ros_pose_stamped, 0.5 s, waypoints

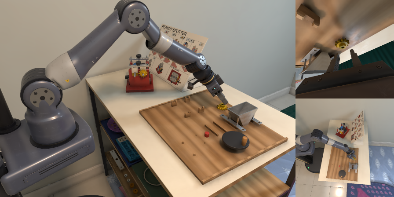R 724 -244 905, 48 -40 -78, 64 77 0, 36. Base. Camera -72 -687 1423, 54 67 -51, 76 -65 -3
pose: {position: {x: 0.7245, y: -0.2442, z: 0.9049}, orientation: {x: 0.322, y: 0.888, z: -0.112, w: 0.309}}
gripper: {position: 0.0357}
base: {forward: 0.0000, left: 0.0000, turn_left: 0.000}

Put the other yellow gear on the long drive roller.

pose: {position: {x: 0.7243, y: -0.2445, z: 0.8805}, orientation: {x: 0.356, y: 0.875, z: -0.124, w: 0.303}}
base: {forward: 0.0000, left: -0.0001, turn_left: 0.000}
